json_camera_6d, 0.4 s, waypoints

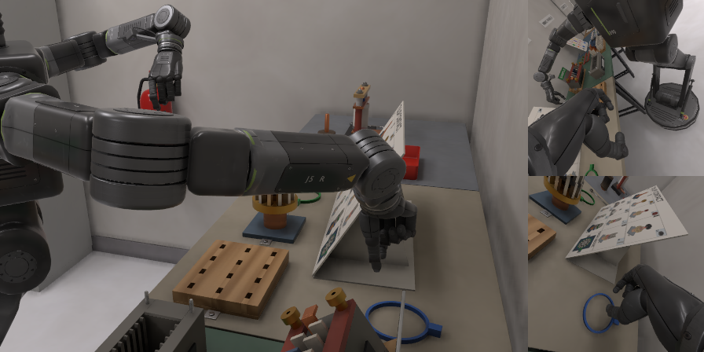R 187 132 811, 9 94 32, 42 -33 84, 14, tips 15 27 124, 15 67 126, 6 44 74, -9 40 66, -21 39 60. L -249 -164 1223, 1 93 36, 7 -36 93, 30, tips 16 -16 107, 16 -78 108, 6 -43 74, -10 -40 66, -21 -39 59. Base. Camera 1430, -1 -93 -36
{"right": {"position": [0.187, 0.132, 0.811], "rotation": [-0.903, -0.059, 0.426, 0.420, -0.332, 0.844], "gripper": 0.014, "thumb": [0.015, 0.027, 0.124], "index": [0.015, 0.067, 0.126], "middle": [0.006, 0.044, 0.074], "ring": [-0.009, 0.040, 0.066], "little": [-0.021, 0.039, 0.060]}, "left": {"position": [-0.249, -0.164, 1.223], "rotation": [-0.998, -0.011, 0.068, 0.067, -0.356, 0.932], "gripper": 0.030, "thumb": [0.016, -0.016, 0.107], "index": [0.016, -0.078, 0.108], "middle": [0.006, -0.043, 0.074], "ring": [-0.010, -0.040, 0.066], "little": [-0.021, -0.039, 0.059]}, "base": [0.000, 0.000, 0.000]}

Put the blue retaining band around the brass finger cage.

{"right": {"position": [0.273, 0.207, 0.793], "rotation": [-0.877, -0.019, 0.480, 0.459, -0.330, 0.825], "gripper": 0.014, "thumb": [0.015, 0.026, 0.124], "index": [0.015, 0.067, 0.126], "middle": [0.006, 0.044, 0.074], "ring": [-0.009, 0.039, 0.066], "little": [-0.021, 0.039, 0.060]}, "left": {"position": [-0.249, -0.164, 1.223], "rotation": [-0.998, -0.011, 0.068, 0.067, -0.355, 0.933], "gripper": 0.030, "thumb": [0.016, -0.016, 0.107], "index": [0.016, -0.078, 0.108], "middle": [0.006, -0.043, 0.073], "ring": [-0.010, -0.040, 0.066], "little": [-0.021, -0.039, 0.060]}, "base": [0.000, 0.000, 0.000]}
